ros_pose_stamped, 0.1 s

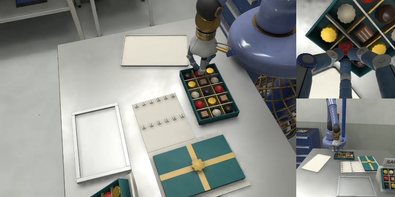R 367 138 950, 0 0 -100, 93 37 0, 8, tips 0 -12 146, 10 6 147, -10 6 147. Camera 581 743 1657, -2 -58 -82, -99 12 -6
pose: {position: {x: 0.3673, y: 0.1383, z: 0.9496}, orientation: {x: 0.561, y: 0.828, z: -0.001, w: 0.002}}
gripper: {position: 0.0077}
thumb: {thumb_x: 0.0000, thumb_y: -0.0120, thumb_z: 0.1464}
index: {index_x: 0.0101, index_y: 0.0062, index_z: 0.1467}
middle: {middle_x: -0.0100, middle_y: 0.0058, middle_z: 0.1466}

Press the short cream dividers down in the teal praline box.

pose: {position: {x: 0.3675, y: 0.1394, z: 0.9538}, orientation: {x: 0.561, y: 0.828, z: -0.001, w: 0.003}}
gripper: {position: 0.0266}
thumb: {thumb_x: 0.0000, thumb_y: -0.0227, thumb_z: 0.1464}
index: {index_x: 0.0203, index_y: 0.0118, index_z: 0.1467}
middle: {middle_x: -0.0202, middle_y: 0.0115, middle_z: 0.1466}
